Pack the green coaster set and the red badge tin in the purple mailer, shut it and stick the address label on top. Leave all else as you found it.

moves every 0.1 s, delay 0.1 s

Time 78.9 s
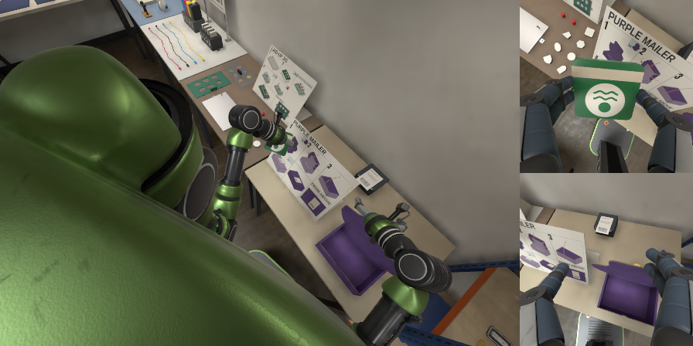C562 R592654300542571557581500441110t500436646i512563647m488563647e539655195 L518657371522587545590500456085t500551646i512449647m488449647e468656286 E541562

B498497512
hold
hold
hold
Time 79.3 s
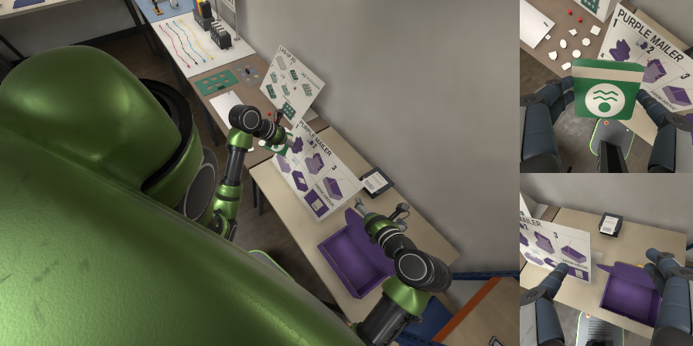C562 R592655300542571557581500441110t500436646i512563647m488563647e540655195 L518657371522587545590500456085t500551646i512449647m488449647e468656285 E541562

hold
E495499
E475497
E443493
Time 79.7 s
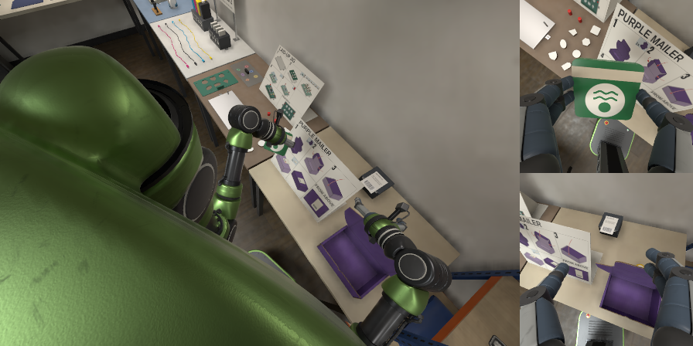C561 R591655302541571558582500443110t500436646i512563647m488563647e541655195 L515657371521587545591500458085t500551646i512449647m488449647e467656284 E540562

E408489
E381485
E368483
E373484
